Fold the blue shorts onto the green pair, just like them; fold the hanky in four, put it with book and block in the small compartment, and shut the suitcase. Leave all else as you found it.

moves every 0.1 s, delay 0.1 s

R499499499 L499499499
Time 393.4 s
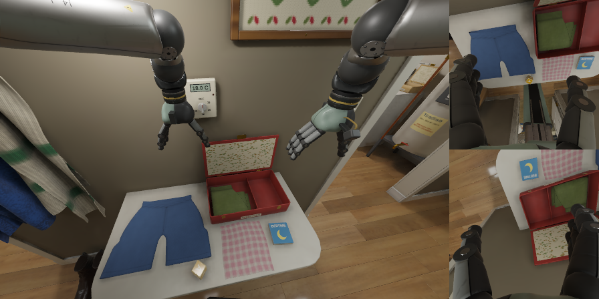C540 R569570342500600500400500504126t500425645i523574647m500574647r477574647e605488275 L465573355500600500600500497126t500576645i523426647m500426647r477426647e418490296

B499504502
B498514508
R498499498 L498500498 B496527515
B493540522
B490551528
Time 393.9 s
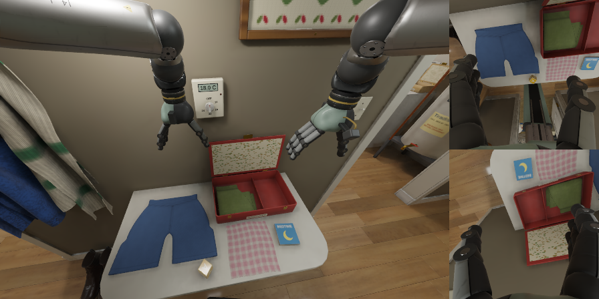C540 R568571342499600499400499504126t500425645i523574647m500574647r477574647e604488274 L464573355499600499600501497126t500576645i523426647m500426647r477426647e418490296

B489557532
B489561535
B489560534
B489557532
B490550529
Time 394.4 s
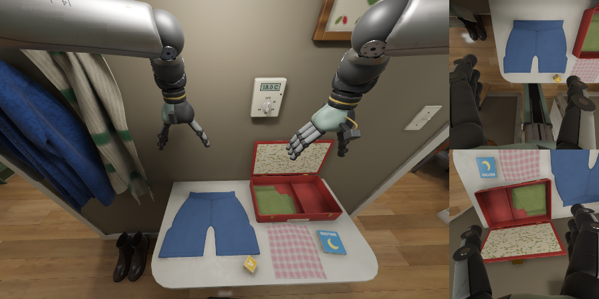C540 R570570341500600499400500504126t500425645i523574647m500574647r477574647e610488274 L466573355500600500600500497126t500576645i523426647m500426647r477426647e423490297

B492541524
B495528516
B498516509
hold
hold
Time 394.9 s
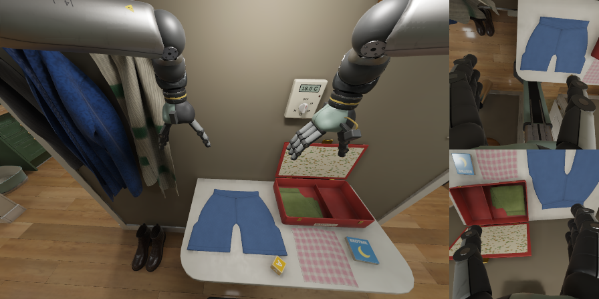C539 R570570342501600500400501504126t500425645i523574647m500574647r477574647e608488275 L467573355501600500600499497126t500576645i523426647m500426647r477426647e421490296

hold
hold
hold
hold
hold
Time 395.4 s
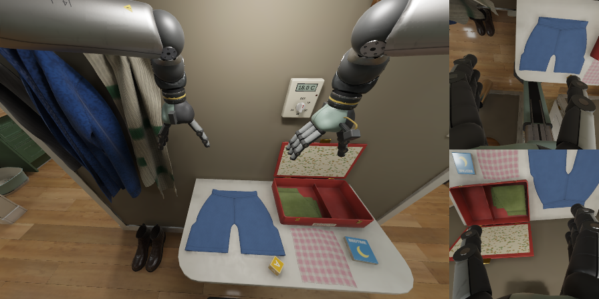C540 R569570342500600500400500504126t500425645i523574647m500574647r477574647e605488275 L465573355500600500600500497126t500576645i523426647m500426647r477426647e418490296

hold
hold
hold
hold
R500498498
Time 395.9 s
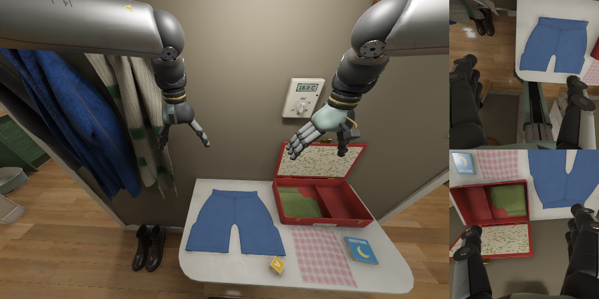C540 R569570342500600499400500504126t500425645i523574647m500574647r477574647e605488275 L465573355500600499600500497126t500576645i523426647m500426647r477426647e418490296

R503496497501501500500
R507495497501502501500
R511494496502503501500
R514493495502504501500
R516491494502505501500e507498487
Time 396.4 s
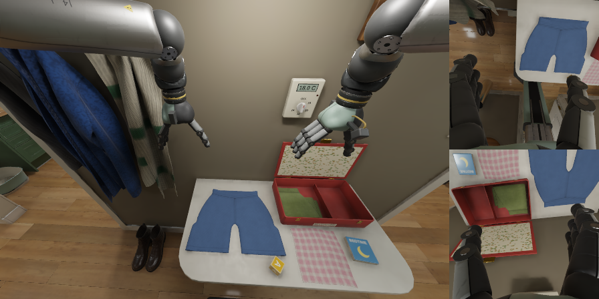C540 R573568341499600502400499507126t500425645i523574647m500574647r477574647e607489272 L465573355500600500600500497126t500576645i523426647m500426647r477426647e418490296

R518490493502505502500e508498484
R519489492503506502500e511500482
R521490490503507503500e514503481
R523490488503507504500e515504478
R523491487503507504500e516506476
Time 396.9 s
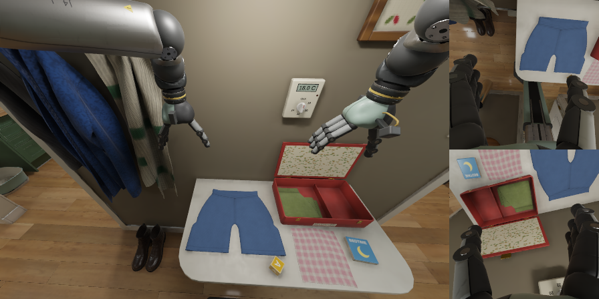C540 R584563337494600507402493518126t500425645i523574647m500574647r477574647e614489262 L465573355500600500600500497126t500576645i523426647m500426647r477426647e418490296

R523491486504507505500e517508475
R522493485504507506500e518511474
R522495483504507507500e519514473
R520497482503507507500e519517474
R517499483503507508500e519520475
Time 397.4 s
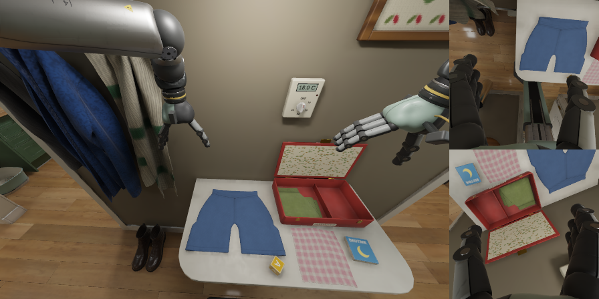C539 R596560330484598515407480530126t500425645i523574647m500574647r477574647e625495247 L465573355500600499600500497126t500576645i523426647m500426647r477426647e418490296

R513502483503506510500e520524476
R509504484503504510500e519526478
R505506485503503511500e519530480
R501508487503503512500e518533483
R496510490503502512500e517536488
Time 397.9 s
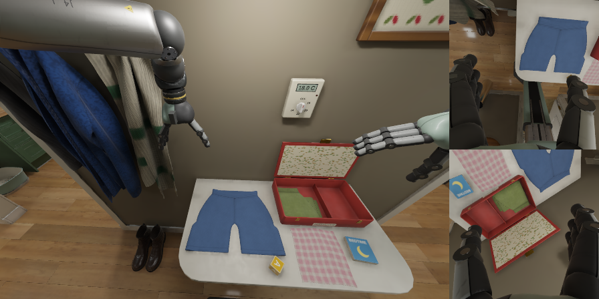C539 R601563323467592523415461536126t500425645i523574647m500574647r477574647e636509234 L465573355500600500600500497126t500576645i523426647m500426647r477426647e418490296

R491513493502501512500e515538493
R487516496501500513500e514540498
R482518500501499513500e512541504
R476520503500499513500e510542511
R470522506499498512500e509542516
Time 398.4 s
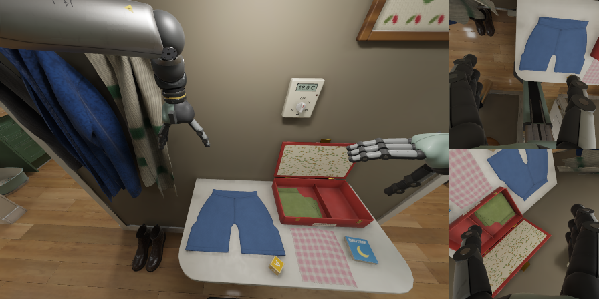C539 R595571321446580525428440535126t500425645i523574647m500574647r477574647e644531231 L465573355500600500600500497126t500576645i523426647m500426647r477426647e418490296

R462523509498497512500e506541524
R456522510497497511500e502540529
R451520510496496509500e500537535
R445517509496494508500e496532541
R440513507496492506500e492525546
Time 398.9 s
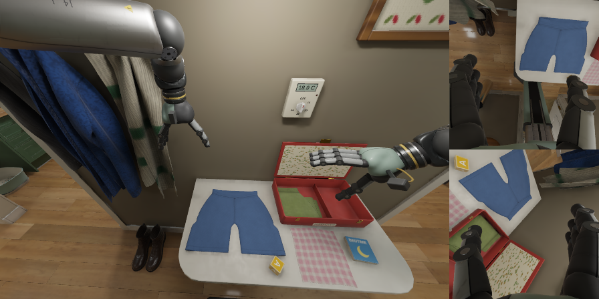C539 R572582326430569517439429535126t500425645i523574647m500574647r477574647e646552243 L465573355500600500600500497126t500576645i523426647m500426647r477426647e418490296

R439511503496491504500e489519548
R439508500497490501500e485512549
R438508495497489499500e482505550
R441508491497490497500e480498549
R445508488498490495500e478492545
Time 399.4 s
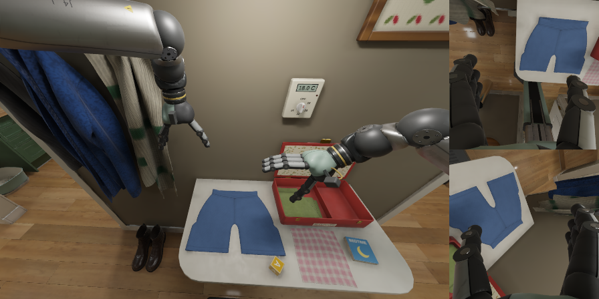C540 R539588326426567498435430529126t500425645i523574647m500574647r477574647e640561269 L465573355500600500600500497126t500576645i523426647m500426647r477426647e418490296

R449508485499490494500e477485545
R455510482499490492500e475481542
R461512482500491490500e473477539
R468514482501492489500e471474533
R475515482501494488500e472470528
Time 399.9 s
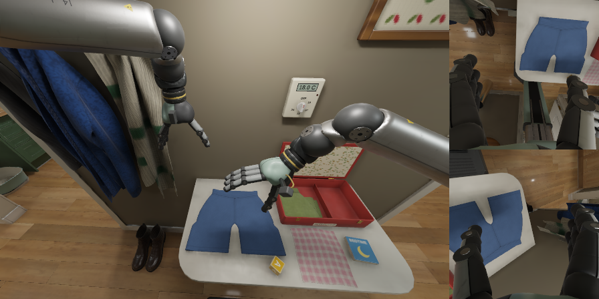C540 R515594317439578485421441517126t500425645i523574647m500574647r477574647e626552292 L465573355500600500600500497126t500576645i523426647m500426647r477426647e418490295

R481516483502494487500e471470526
R488517485503495486500e471469522
R494518488503496486500e473468517
R499517490504497487500e474469512
R503516493504498487500e473471510
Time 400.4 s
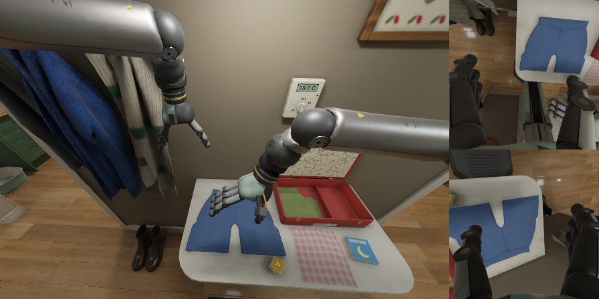C540 R509605310462591484408462506126t500425645i523574647m500574647r477574647e611536304 L465573355500600500600500497126t500576645i523426647m500426647r477426647e418490296

R506515495504499487500e474472508
R509513497505499488500e476472504
R511511499505499489500e478474502
R512509500505500489500e480477501
R513508501504501490500e481480500
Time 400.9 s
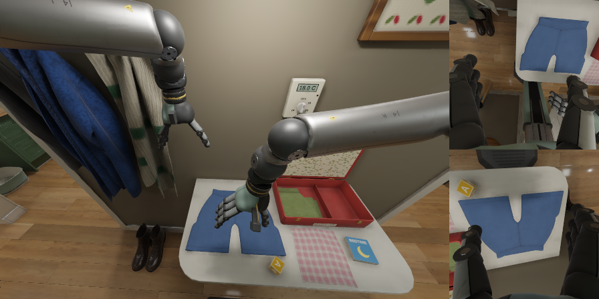C540 R514612309483598491401484502126t500425645i523574647m500574647r477574647e598520307 L465573355500600500600500497126t500576645i523426647m500426647r477426647e418490296

R512507502504501492500e484482499
R511505502504501493500e487485499
R511503502503501494500e488488498
R509502502502500495500e491490498
R506501501502500496500e493493499
